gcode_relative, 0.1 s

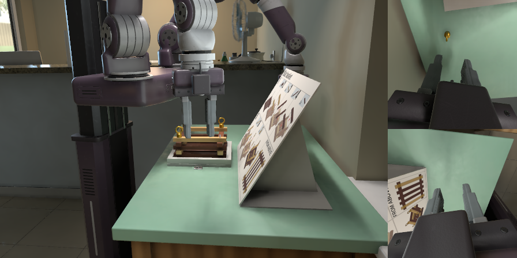R 304 -371 173, 1 -1 -100, -90 -43 0, 36. L 485 171 116, -1 1 -100, -99 13 2, 35. Base. Camera 476 -979 338, -28 93 -25, 96 28 -2

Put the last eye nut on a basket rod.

T2 G91 G1 X5.9 Y-1.9 Z-1.5 A-0.4 B0.0 C1.3 S35.5
